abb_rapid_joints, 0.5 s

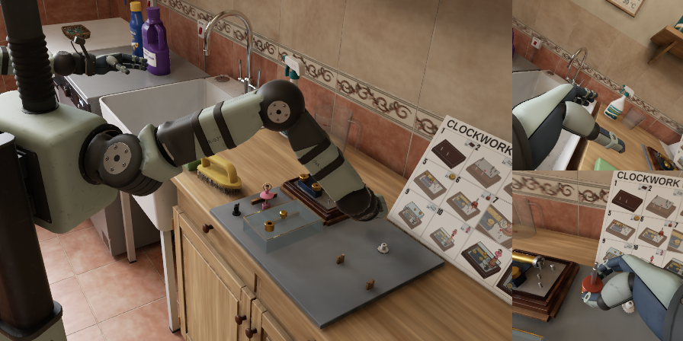R joints 139 46 -50 88 -53 0 9, 463 -547 79, 40 51 -76, 78 -62 -1, 29, tips 13 19 104, 20 60 105, 5 61 105, -9 35 47. L joints 142 74 28 116 -9 -7 1, 534 200 271, 19 -97 -15, -98 -19 0, 81, tips 13 10 103, 18 -89 104, 3 -89 105, -11 -90 102. Torso joints 737. Base. Camera -514 -808 761, 75 42 -51, 50 -86 3
T_ROB_R: MoveAbsJ [138.8,46.5,-49.7,87.8,-53.3,-0.2,8.6], vmax, fine, tool0;
T_ROB_R: g_MoveTo 28.8;
T_ROB_R: Set_thumb [12.7,18.9,104.0];
T_ROB_R: Set_index [19.5,60.0,105.3];
T_ROB_R: Set_middle [5.4,60.6,104.9];
T_ROB_R: Set_ring [-8.8,35.2,47.2];
T_ROB_L: MoveAbsJ [141.8,73.5,28.3,115.7,-9.3,-6.7,1.1], vmax, fine, tool0;
T_ROB_L: g_MoveTo 80.6;
T_ROB_L: Set_thumb [12.6,10.3,103.3];
T_ROB_L: Set_index [17.8,-89.0,104.3];
T_ROB_L: Set_middle [3.3,-89.5,105.3];
T_ROB_L: Set_ring [-10.6,-90.1,102.1];
Set_torso [736.8];
Set_base [0.0,0.0,0.0];

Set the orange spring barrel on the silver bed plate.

T_ROB_R: MoveAbsJ [129.6,43.1,-34.3,75.1,-54.1,-10.9,10.8], vmax, fine, tool0;
T_ROB_R: g_MoveTo 13.9;
T_ROB_R: Set_thumb [13.6,31.4,101.3];
T_ROB_R: Set_index [18.7,53.4,104.1];
T_ROB_R: Set_middle [5.3,53.8,102.9];
T_ROB_R: Set_ring [-8.7,35.3,47.2];
T_ROB_L: MoveAbsJ [142.0,73.7,28.2,115.9,-9.2,-6.7,1.0], vmax, fine, tool0;
Set_base [-0.1,0.0,0.0];
